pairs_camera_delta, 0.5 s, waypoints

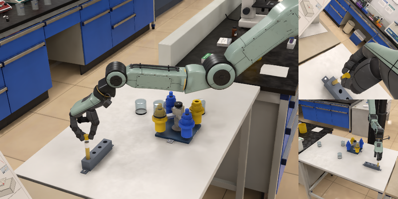R -226 126 1471, 3 89 46, -99 -4 15, 9, tips 20 39 148, 31 67 150, 8 67 150, -13 49 76. Base. Camera 1755, -3 -89 -46

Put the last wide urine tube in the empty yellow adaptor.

position x=+17 y=-85 z=-13 rotation rx=+0.1 ry=+0.8 rz=+0.6 grip=-9 thumb thumb_x=+1 thumb_y=+12 thumb_z=-3 index index_x=-1 index_y=-8 index_z=-2 middle middle_x=-1 middle_y=-7 middle_z=-3 ring ring_x=+0 ring_y=+1 ring_z=-6
